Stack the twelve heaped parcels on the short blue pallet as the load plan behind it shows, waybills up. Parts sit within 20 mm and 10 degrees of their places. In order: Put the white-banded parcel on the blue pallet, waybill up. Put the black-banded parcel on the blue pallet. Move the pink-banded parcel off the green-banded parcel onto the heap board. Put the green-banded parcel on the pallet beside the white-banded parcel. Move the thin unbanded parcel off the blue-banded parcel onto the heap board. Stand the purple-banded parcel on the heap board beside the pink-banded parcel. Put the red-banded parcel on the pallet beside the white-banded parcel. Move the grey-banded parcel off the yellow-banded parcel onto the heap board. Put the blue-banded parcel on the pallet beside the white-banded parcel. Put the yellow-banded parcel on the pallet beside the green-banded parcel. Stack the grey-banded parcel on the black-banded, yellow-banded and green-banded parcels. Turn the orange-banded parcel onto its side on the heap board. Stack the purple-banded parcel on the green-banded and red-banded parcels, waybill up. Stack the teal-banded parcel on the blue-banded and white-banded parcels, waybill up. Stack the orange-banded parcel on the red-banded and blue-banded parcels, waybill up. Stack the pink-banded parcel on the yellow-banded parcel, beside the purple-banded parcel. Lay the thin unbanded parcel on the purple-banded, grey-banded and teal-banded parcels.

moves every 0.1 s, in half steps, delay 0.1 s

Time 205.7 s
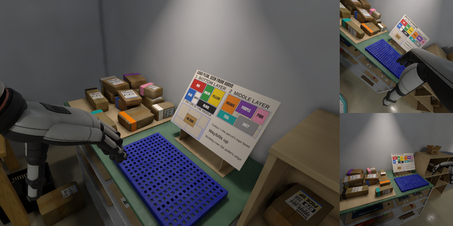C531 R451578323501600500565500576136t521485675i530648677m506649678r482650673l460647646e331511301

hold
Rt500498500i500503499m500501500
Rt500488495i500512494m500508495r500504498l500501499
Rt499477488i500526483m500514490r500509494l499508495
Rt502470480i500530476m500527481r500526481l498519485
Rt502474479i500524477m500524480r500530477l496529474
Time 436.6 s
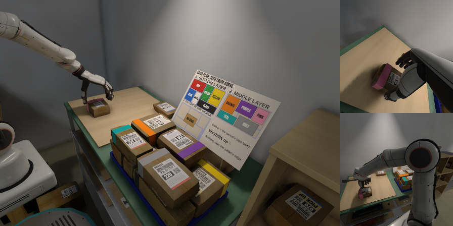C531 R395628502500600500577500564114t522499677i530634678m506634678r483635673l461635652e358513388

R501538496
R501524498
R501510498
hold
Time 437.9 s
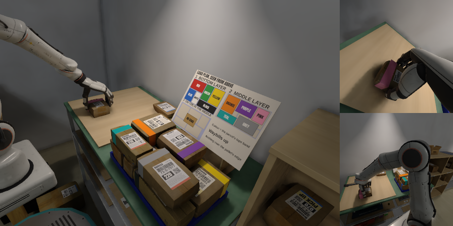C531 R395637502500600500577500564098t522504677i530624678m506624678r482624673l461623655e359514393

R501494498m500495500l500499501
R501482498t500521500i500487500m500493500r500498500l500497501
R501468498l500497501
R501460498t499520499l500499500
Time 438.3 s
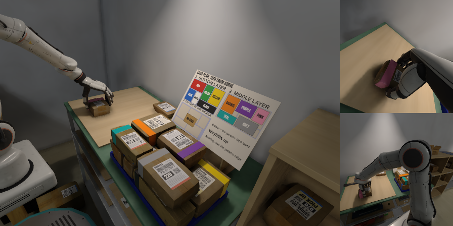C531 R395635502500600500577500564095t522507677i530624678m506624678r482624673l461623655e359514392

R501460498t499521499r500498500
R501474498
hold
hold
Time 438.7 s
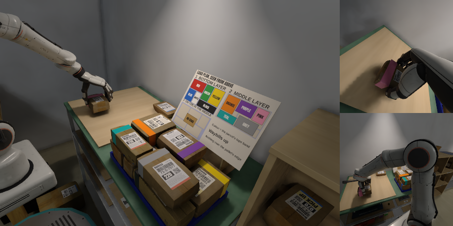C531 R395629502500600500577500564095t522507677i530623678m506624678r482624673l461623655e358513388

R519488481500506500500
R537474461500512500500
R555462444500516500500
R566456437500520500500
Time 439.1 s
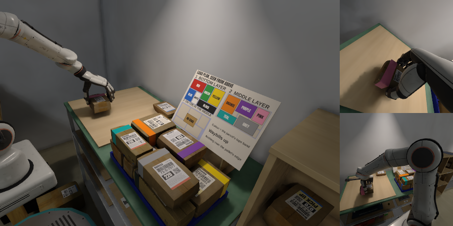C531 R401626497500600500581500559095t522507677i530623678m506624678r482624673l461623655e358512385

R572452431500522500500
R573452429498522499500
R572452431498522499500
R572452431498522499500
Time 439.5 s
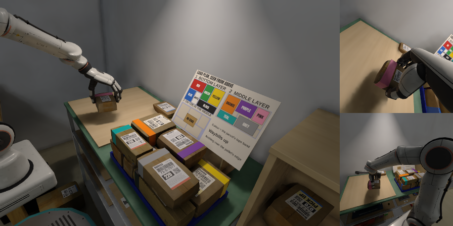C531 R416616482500600500589500546095t522507677i530623678m506624678r482624673l461623655e357511374

R570454432498522499500
R572452431497522497500
R574452431497522497500
R572452432498522499500
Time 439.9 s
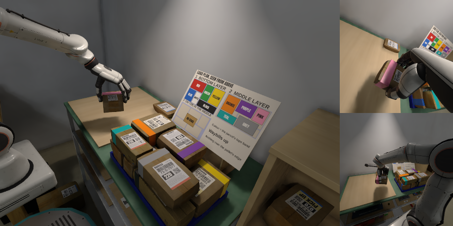C531 R431606468500600500595500531095t522507677i530623678m506624678r482624673l461623655e354511367

R572454432498522499500
R572454432499522497500t498521500l501499500
R572456431497522497500
R574458431497522497500
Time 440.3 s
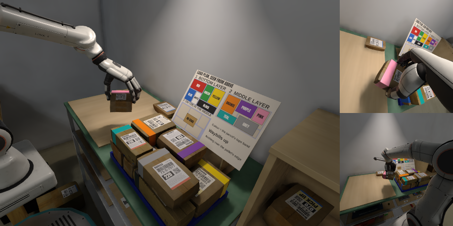C531 R447597453499600500599501515095t521507677i530623678m506624678r482624673l461623655e352511364

R577472430496522499500
R580486427498522499500
R580496425499524497500
R578498424497524497500
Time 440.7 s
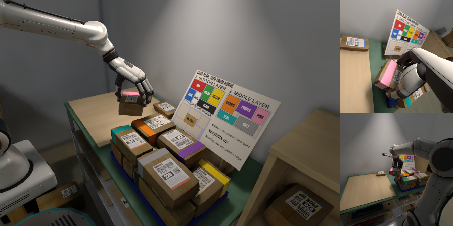C531 R463592438499600500600501498095t521507677i530623678m506624678r482624673l462623655e353511366

R578498424497524497500
R580498425499524497500
R580498425499524497500
R580498425496524499500
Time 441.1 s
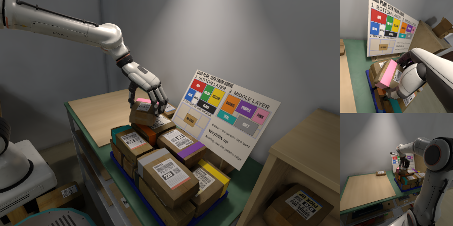C531 R480592422499600500598501480095t521507677i530623678m506624678r482624673l462623655e359511371

R580500425496524499500t500521499l499498500
R580500427497524497500
R580498425497524497500
R578498424499524497500l500497501
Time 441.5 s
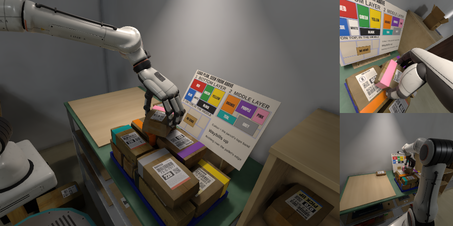C531 R498592406498600499593501463095t521507677i530623678m506624678r482624673l461623655e370512375

R578498426499524497500
R580498425497524497500
R578500426497524497500
R578500426499524497500i499489500r501498500l500499500
